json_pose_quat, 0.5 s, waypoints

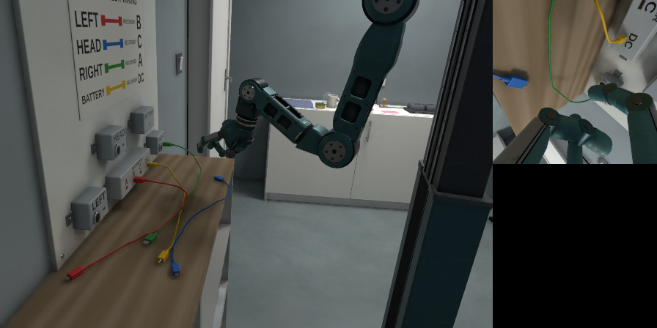R 514 -83 100, 77 -17 -62, 60 -15 79, 40, tips 0 30 106, 24 14 152, -24 14 152. Base. Camera 128 901 455, 25 -91 -35, -96 -28 6
{"arm": {"position": [0.514, -0.083, 0.100], "rotation": [0.340, 0.707, 0.556, 0.276], "gripper": 0.040, "thumb": [0.000, 0.030, 0.106], "index": [0.024, 0.014, 0.152], "middle": [-0.024, 0.014, 0.152]}, "base": [0.000, 0.000, 0.000]}

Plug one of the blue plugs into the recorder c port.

{"arm": {"position": [0.475, -0.104, 0.051], "rotation": [0.319, 0.792, 0.482, 0.197], "thumb": [0.000, 0.029, 0.106], "index": [0.024, 0.013, 0.152]}}
